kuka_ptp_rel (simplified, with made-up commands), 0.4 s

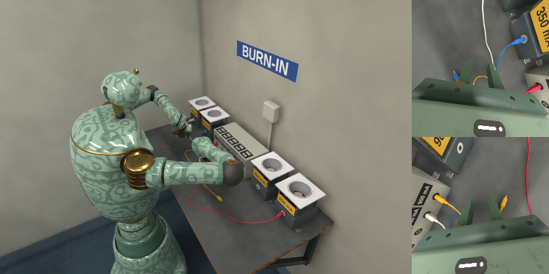R joints 95 33 -106 122 101 -125 4, 445 -186 91, 35 -38 -86, -75 -66 -2, 32. L joints 90 42 -102 127 106 -134 13, 424 238 92, 29 44 -85, 84 -55 1, 32. Torso joints 308. Base. Camera 2 -913 960, 36 73 -59, 88 -47 -5

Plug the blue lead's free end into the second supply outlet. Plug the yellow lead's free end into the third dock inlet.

R: PTP_REL {A1 2.35, A2 -1.27, A3 -4.72, A4 -0.40, A5 6.93, A6 0.18, A7 15.51}
L: PTP_REL {A1 4.56, A2 -5.41, A3 -6.97, A4 -1.83, A5 9.80, A6 1.51, A7 20.05}
